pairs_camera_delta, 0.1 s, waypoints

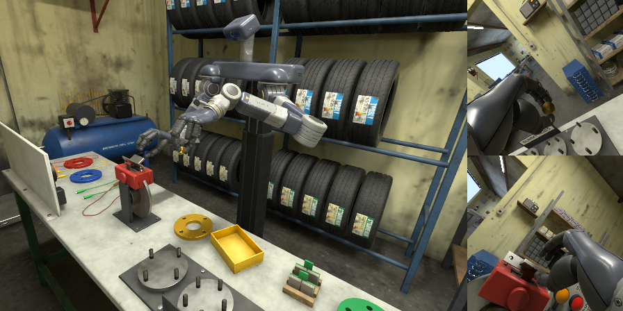R -337 -16 907, -55 70 -45, -27 -66 -70, 28, tips 15 25 124, 24 68 125, 7 68 125, -10 40 66, -21 39 60. L -150 -22 696, -31 95 -4, 52 20 83, 19, tips 15 -30 124, 23 -64 125, 6 -63 125, -10 -43 56, -22 -42 51. Base. Camera 1379, 5 -94 -34

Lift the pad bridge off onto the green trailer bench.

R: position x=-7 y=+9 z=-6 rotation rx=+0.6 ry=+0.3 rz=-0.6 grip=-10 thumb thumb_x=+0 thumb_y=+5 thumb_z=+0 index index_x=+0 index_y=-5 index_z=+0 middle middle_x=+0 middle_y=-5 middle_z=+0 ring ring_x=+0 ring_y=+0 ring_z=+0 little little_x=+0 little_y=+0 little_z=-1 | L: position x=+0 y=+0 z=+0 grip=-14 thumb thumb_x=+1 thumb_y=-14 thumb_z=-4 index index_x=-1 index_y=+9 index_z=-3 middle middle_x=+0 middle_y=+5 middle_z=-2 ring ring_x=+0 ring_y=+0 ring_z=+0 little little_x=+0 little_y=+0 little_z=+0 | base forward=+0 left=+0 turn_left=+0.0
